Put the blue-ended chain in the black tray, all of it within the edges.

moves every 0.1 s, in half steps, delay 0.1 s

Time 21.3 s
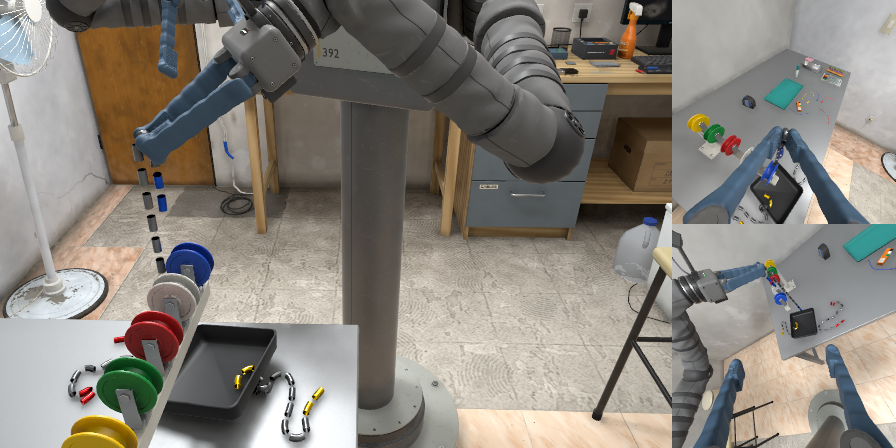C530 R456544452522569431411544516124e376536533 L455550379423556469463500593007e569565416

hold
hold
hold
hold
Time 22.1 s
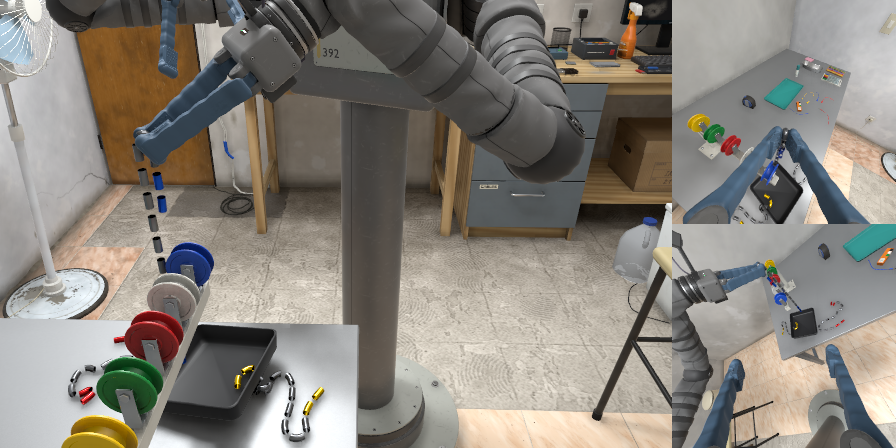C530 R456544452522569431411544516124e376536533 L455550379423556469463500593007e569565416

hold
hold
hold
hold
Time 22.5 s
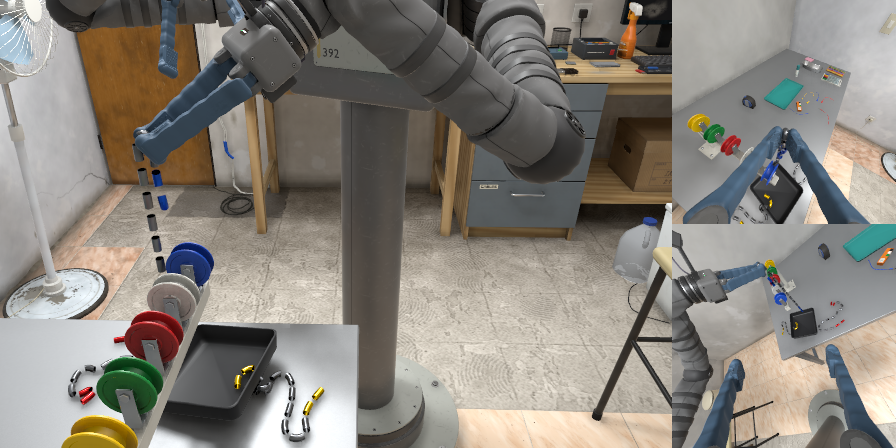C530 R456544452522569431411544516124e376536533 L455550379423556469463500593007e569565416

hold
hold
hold
hold
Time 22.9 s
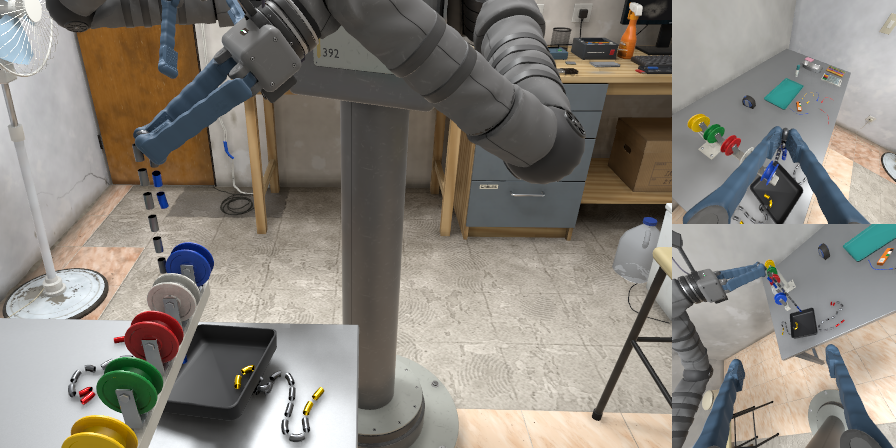C530 R456544452522569431411544516124e376536533 L455550379423556469463500593007e569565416

hold
hold
hold
hold
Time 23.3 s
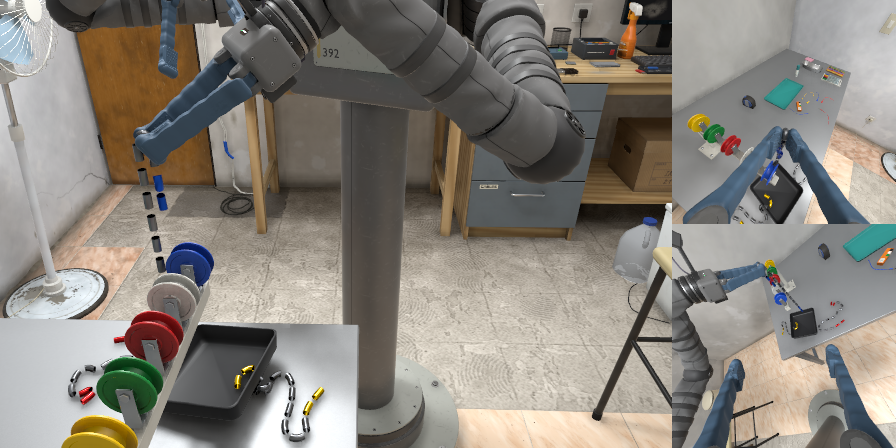C530 R456544452522569431411544516124e376536533 L455550379423556469463500593007e569565416

hold
hold
hold
hold
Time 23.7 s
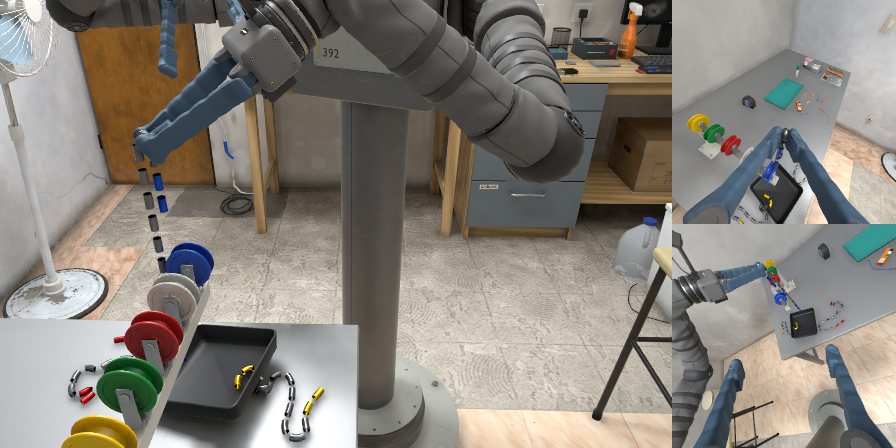C530 R456544452522569431411544516124e376536533 L455550379423556469463500593007e569565416

hold
hold
hold
hold
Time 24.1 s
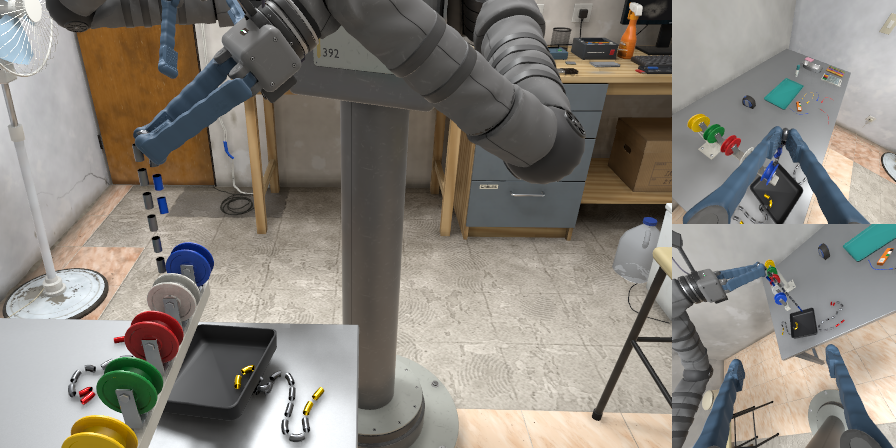C530 R456544452522569431411544516124e376536533 L455550379423556469463500593007e569565416

hold
hold
hold
hold
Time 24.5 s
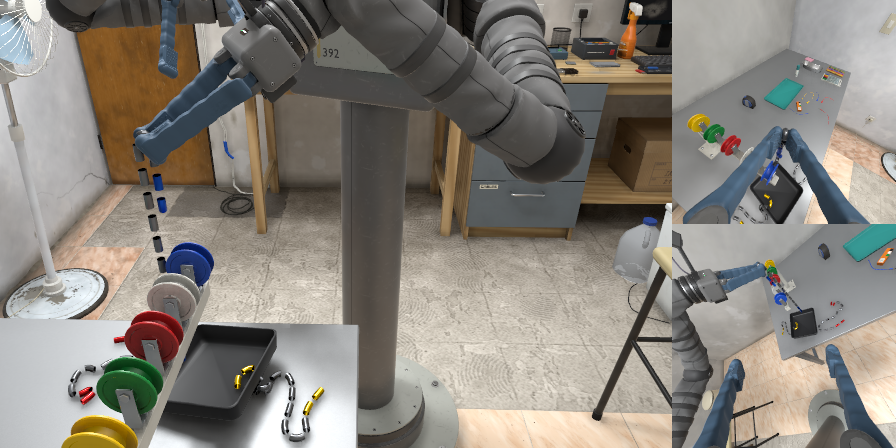C530 R456544452522569431411544516124e376536533 L455550379423556469463500593007e569565416

hold
hold
hold
hold
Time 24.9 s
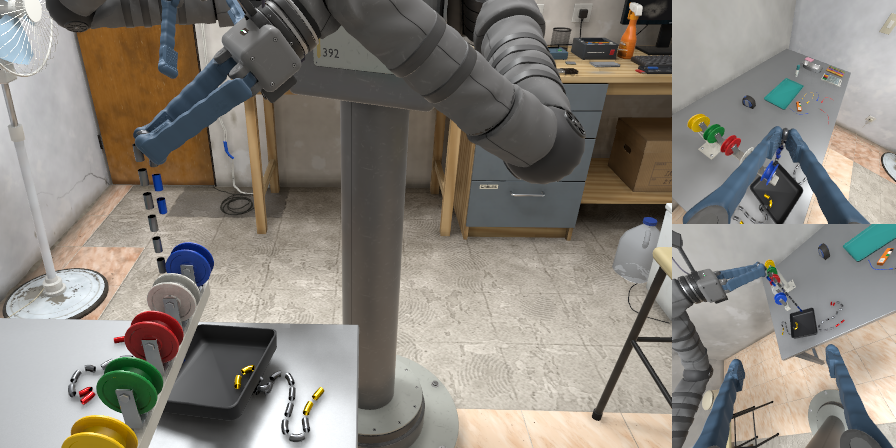C530 R456544452522569431411544516124e376536533 L455550379423556469463500593007e569565416

L497500505
L497500512500502500500
L495500524
L494500535e508494497
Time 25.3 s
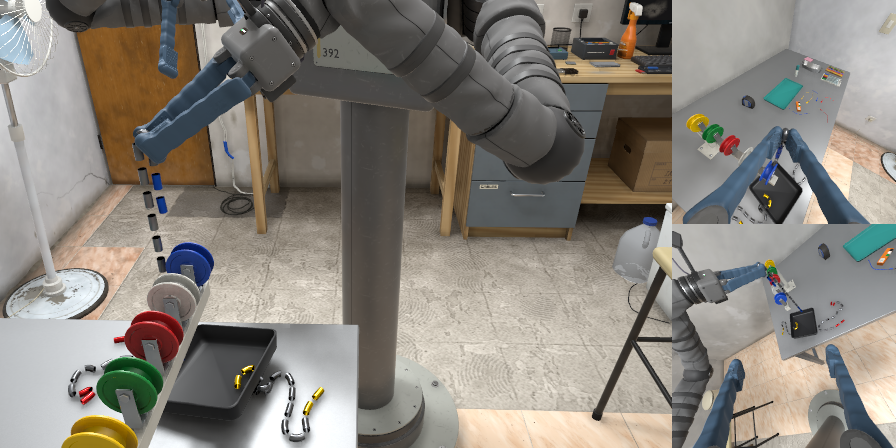C530 R456544452522569431411544516124e376536533 L454550380423556469463500593007e569565416

L497500543502502501500e518488495
L504500546500504500500
L514500545
L522500542500504500500
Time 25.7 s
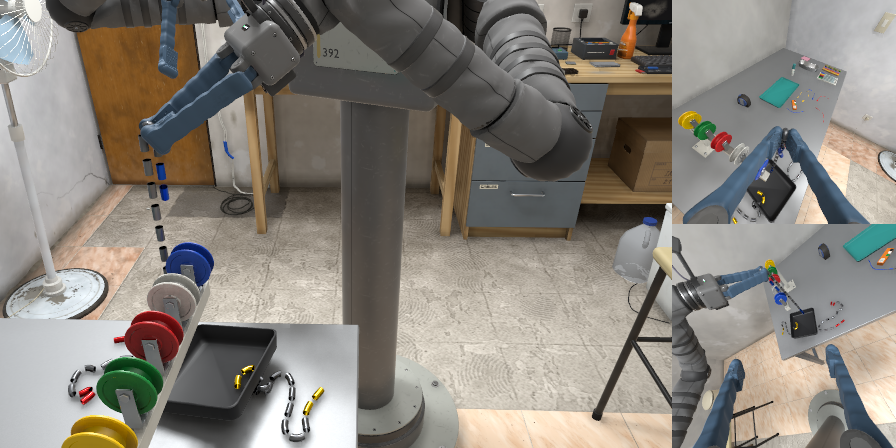C530 R456544452522569431411544516124e376536533 L454550387423556470464500593007e571564415

L532502536502504501500
L539506530
L539526521501504498500
L535550515
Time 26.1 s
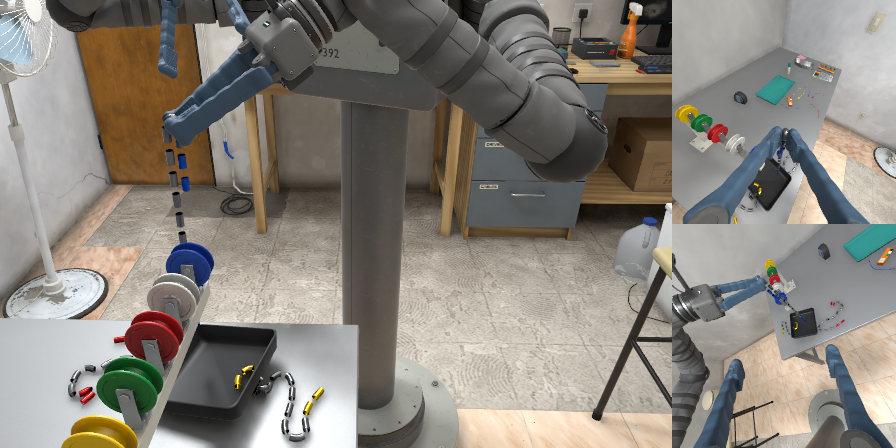C530 R456544452522569431411544516124e376536533 L459551392422555471466500594007e575565416

L523580507
L513604504500502500500
L503616499
L495620496
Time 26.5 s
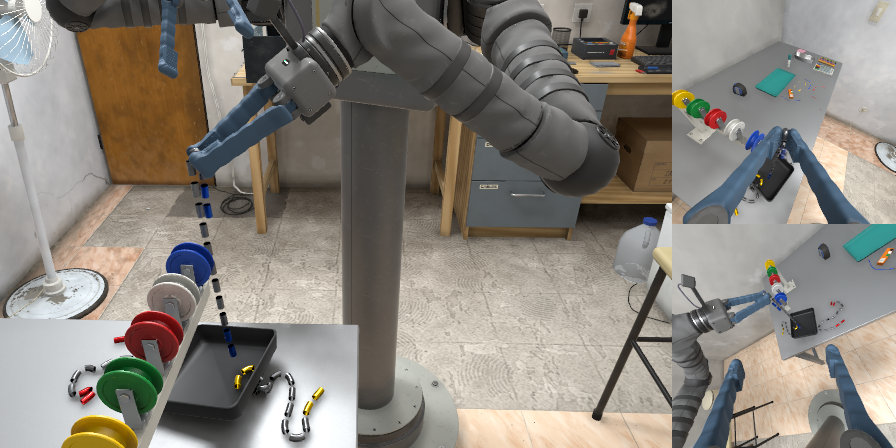C530 R456544452522569431411544516124e376536533 L463563394422556472467500594007e582572419

L491618496e513572542
L489618495
L489618495
L490618493
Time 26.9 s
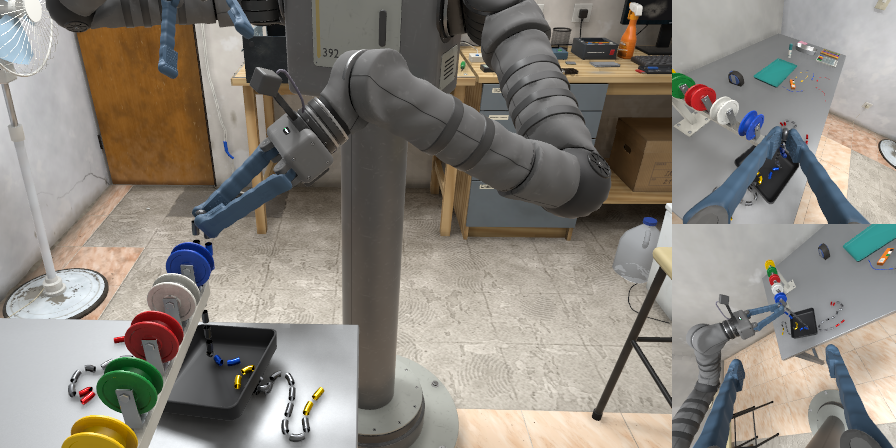C530 R456544452522569431411544516124e376536533 L461583393422556473467500594007e585583425

L489618495
L489618495
L489616495
L489616495
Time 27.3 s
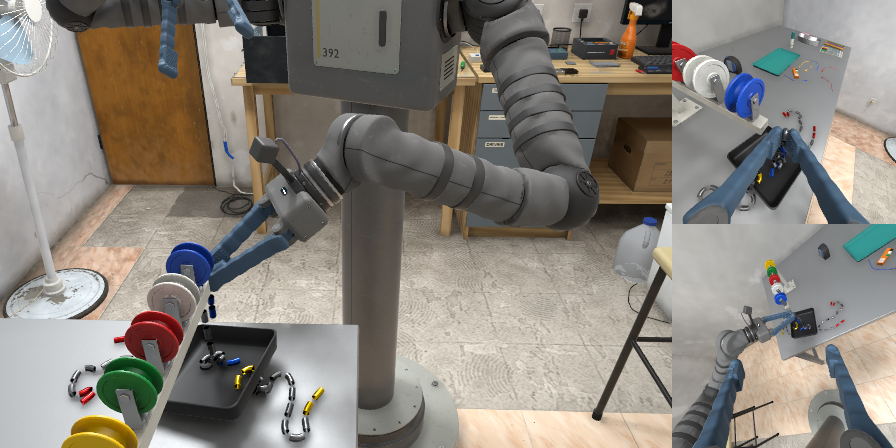C530 R456544452522569431411544516124e376536533 L460602392422556473467500594007e586592432

L491612496
L491604496
L493588496
L495570496
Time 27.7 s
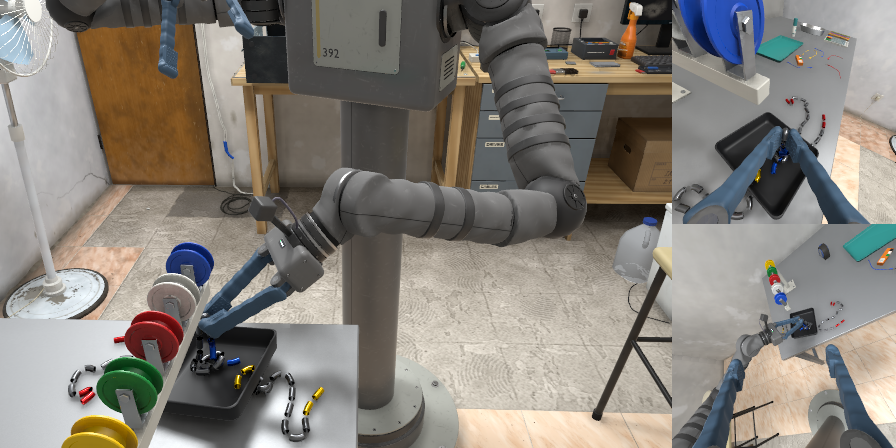C530 R456544452522569431411544516124e376536533 L458620391422556473467500595007e585600438

L496546498
L498526499
hold
L500506500
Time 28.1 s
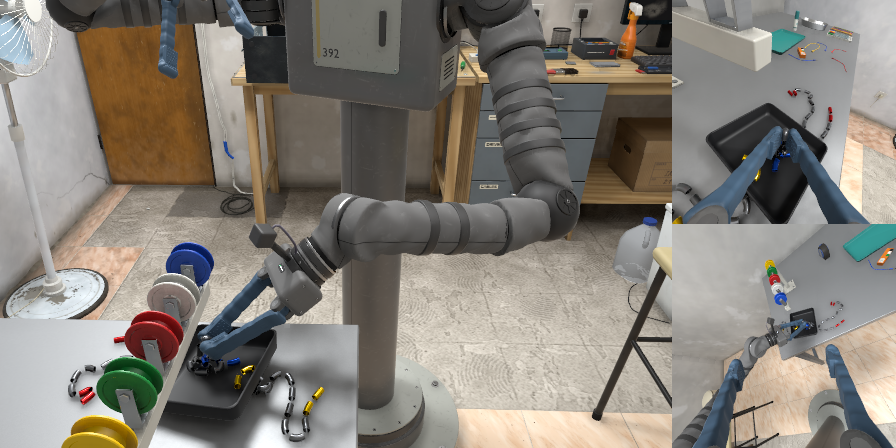C530 R456544452522569431411544516124e376536533 L457627391422556472467500594007e585603441

hold
hold
hold
hold
hold
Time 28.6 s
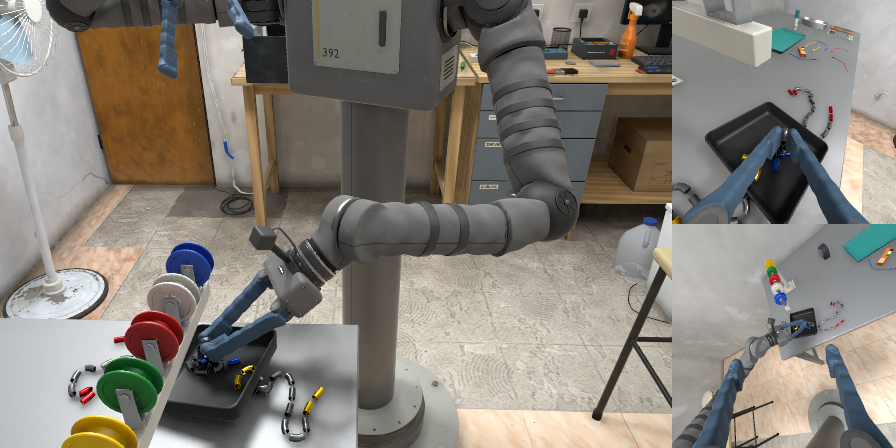C530 R456544452522569431411544516124e376536533 L457628391422556472467500594007e584603441

hold
hold
hold
hold
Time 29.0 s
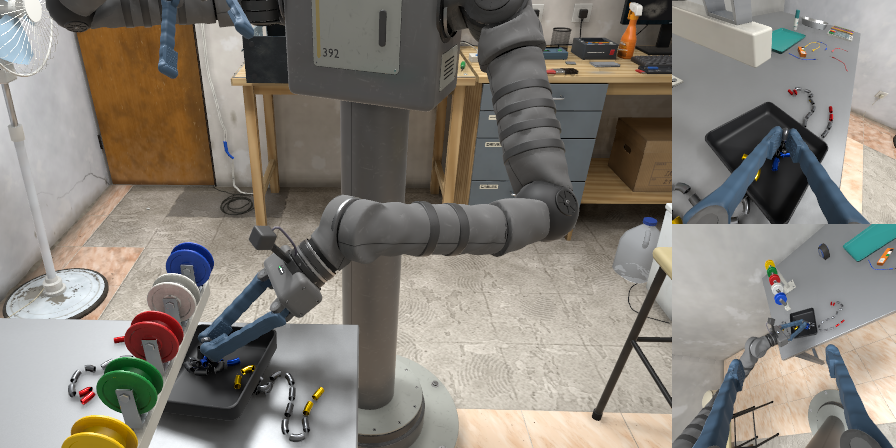C530 R456544452522569431411544516124e376536533 L457628391422556472467500594007e584603441

hold
hold
hold
hold
hold
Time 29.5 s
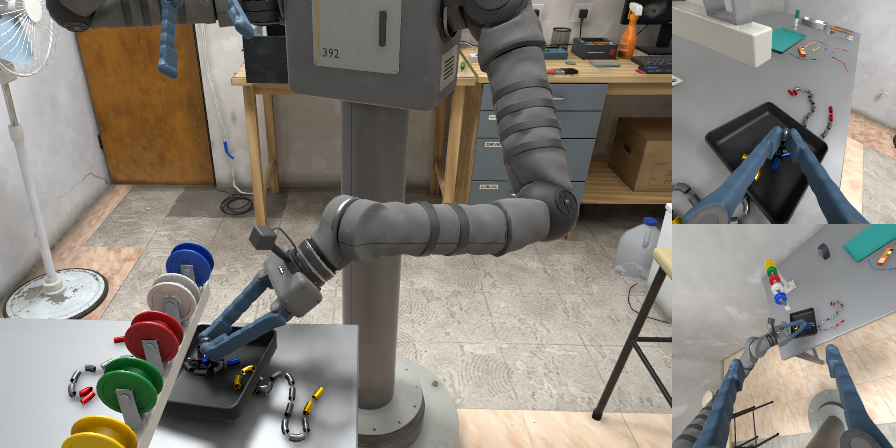C530 R456544452522569431411544516124e376536533 L457628391422556472467500594007e584603441

hold
hold
hold
hold
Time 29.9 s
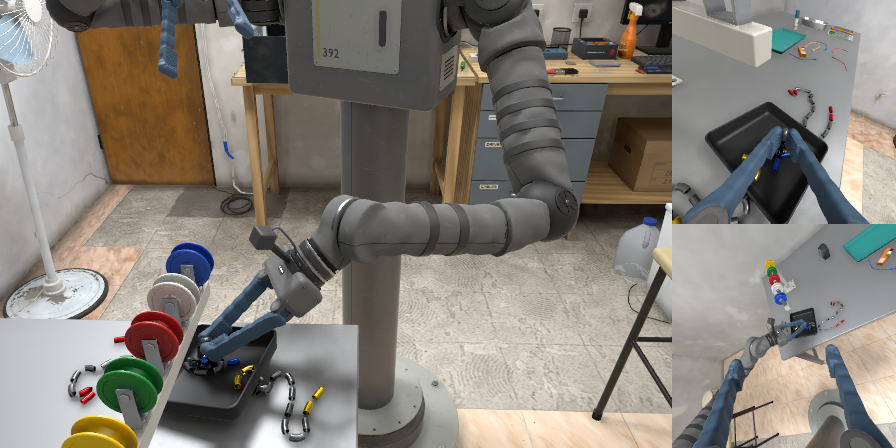C530 R456544452522569431411544516124e376536533 L457628391422556472467500594007e584603441

hold
hold
hold
hold
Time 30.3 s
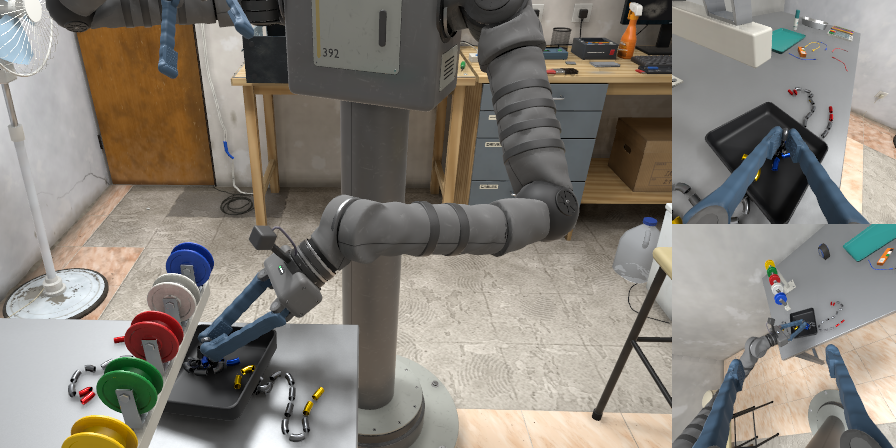C530 R456544452522569431411544516124e376536533 L457628391422556472467500594007e584603441

hold
hold
hold
hold
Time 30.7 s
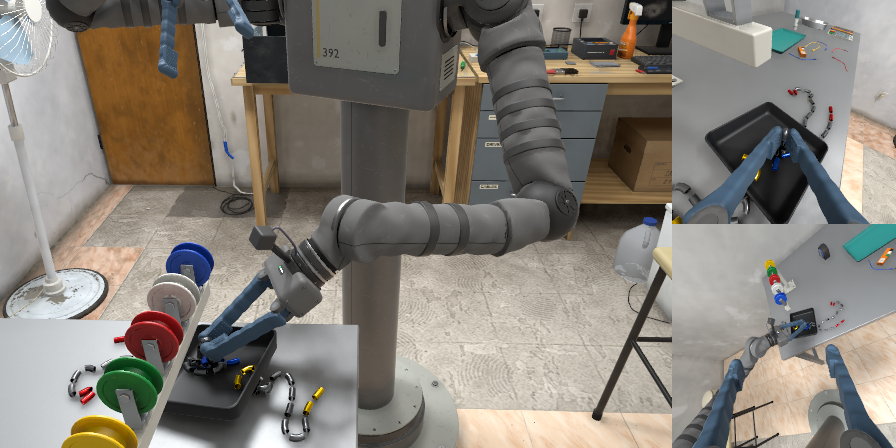C530 R456544452522569431411544516124e376536533 L457628391422556472467500594007e584603441

hold
hold
hold
hold
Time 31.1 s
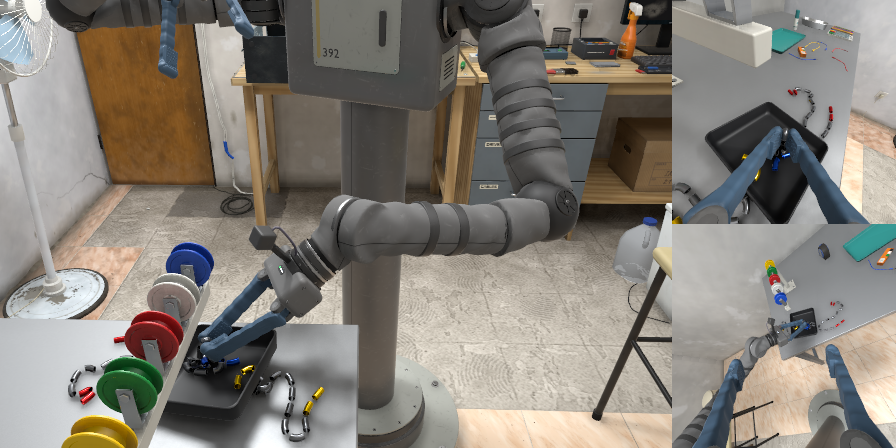C530 R456544452522569431411544516124e376536533 L457628391422556472467500594007e584603441

hold
hold
hold
hold
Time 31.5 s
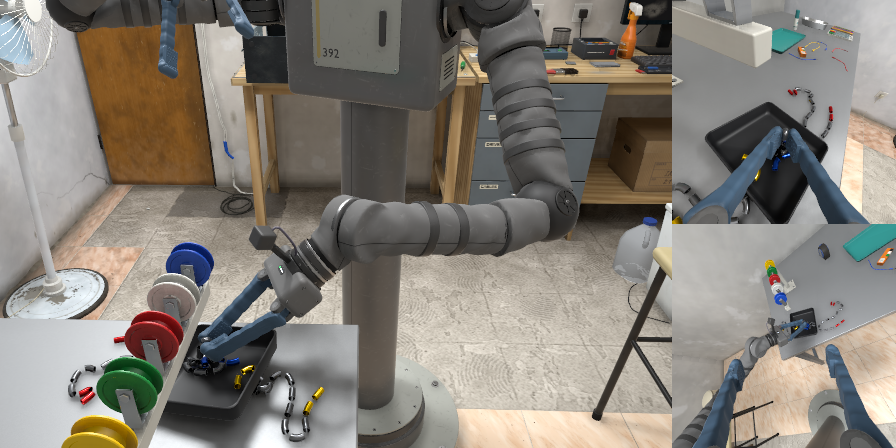C530 R456544452522569431411544516124e376536533 L457628391422556472467500594007e584603441

hold
L500500500500500500519
hold
hold
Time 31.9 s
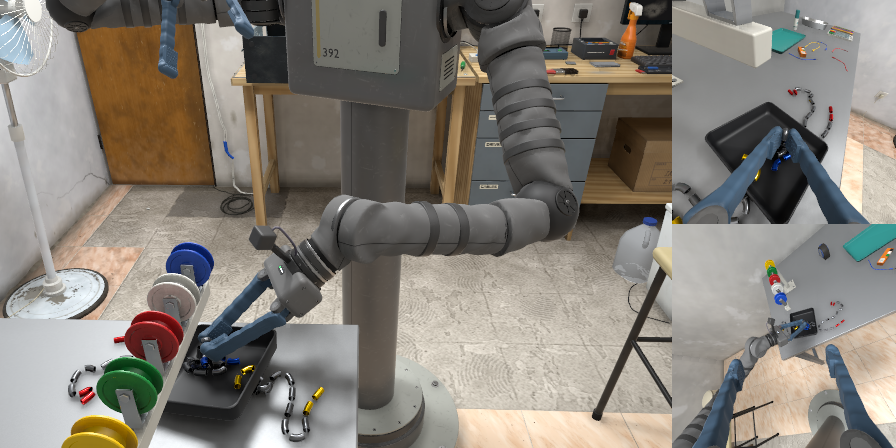C530 R456544452522569431411544516124e376536533 L457628391422556472467500594007e584603441

hold
hold
hold
L502498501
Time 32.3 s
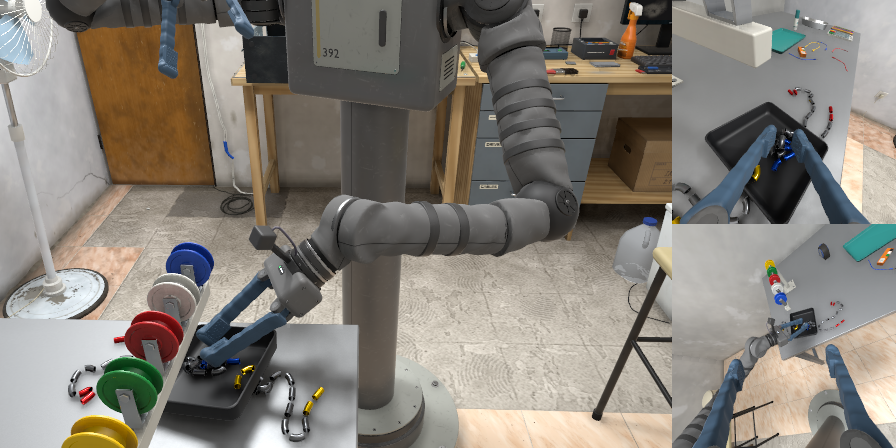C530 R456544452522569431411544516124e376536533 L457628391422556472467500594026e584603441

L507488504
L516474508500502500506
L531450515
L543428521500504500522
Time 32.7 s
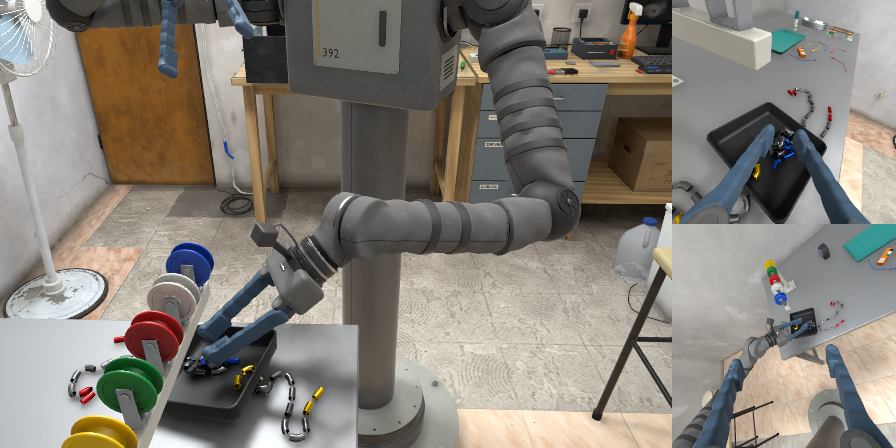C530 R456544452522569431411544516124e376536533 L458626391422556473467500594032e586602441

L556408527500506500500
L562396533500508500524
L564396533502508501500
L559400533502508501510
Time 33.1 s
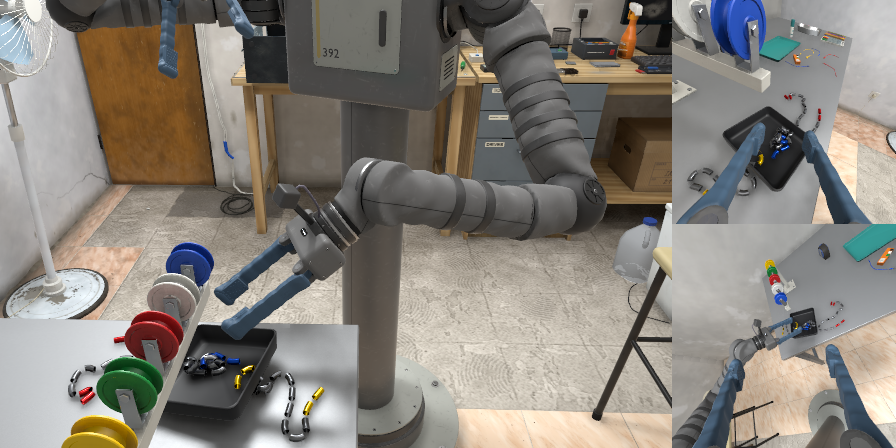C530 R456544452522569431411544516124e376536533 L466613395421556474469501595070e594597438

L549418526
L537438520501506498500
L522462513
hold
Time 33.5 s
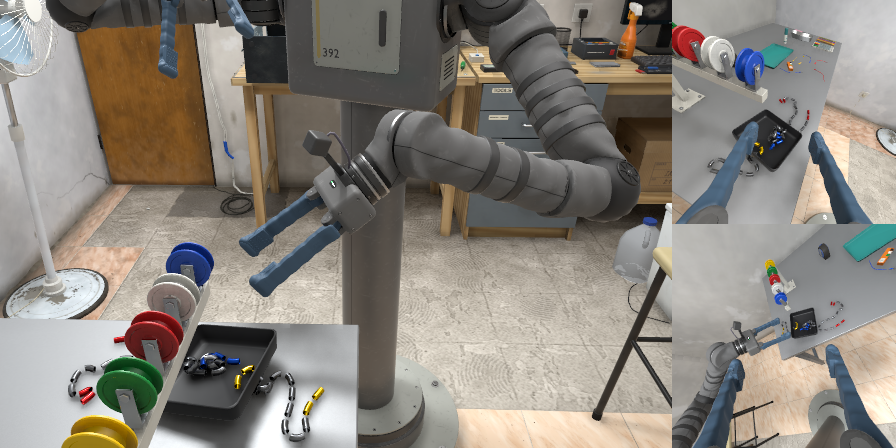C530 R456544452522569431411544516124e376536533 L475599400420556477472500596080e603590435

hold
hold
hold
hold
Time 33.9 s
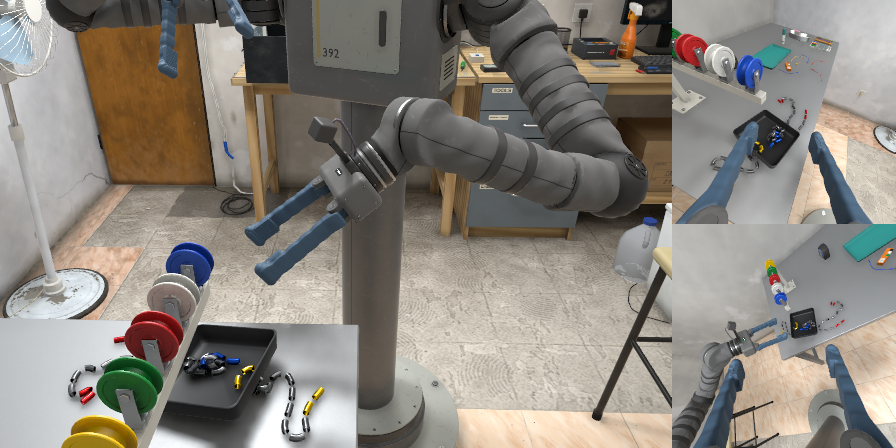C530 R456544452522569431411544516124e376536533 L476596401420556478473500596080e604589435

hold
hold
hold
hold
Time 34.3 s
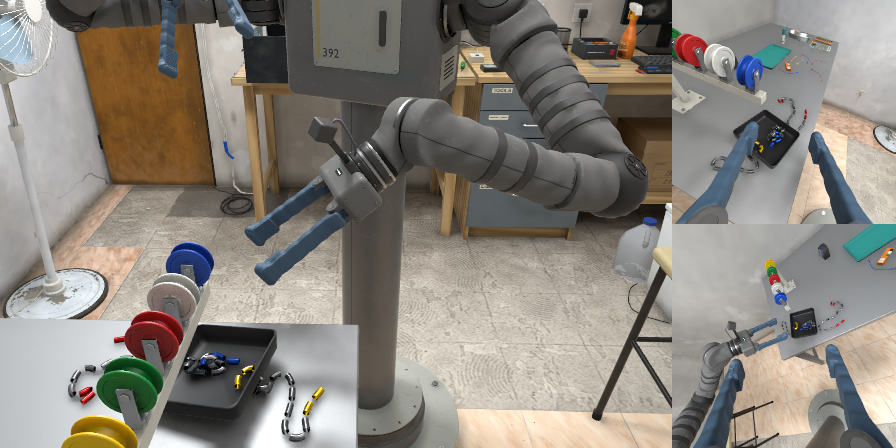C530 R456544452522569431411544516124e376536533 L476596401420556478473500596080e604589435

hold
hold
hold
hold
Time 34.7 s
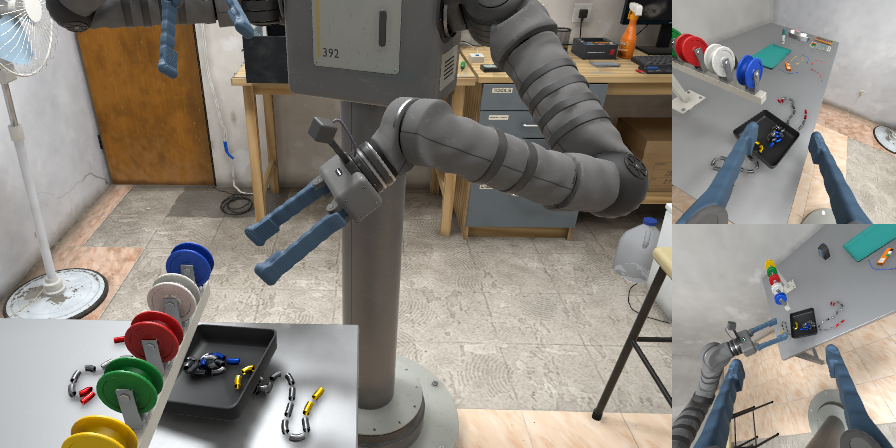C530 R456544452522569431411544516124e376536533 L476596401420556478473500596080e604589435

done
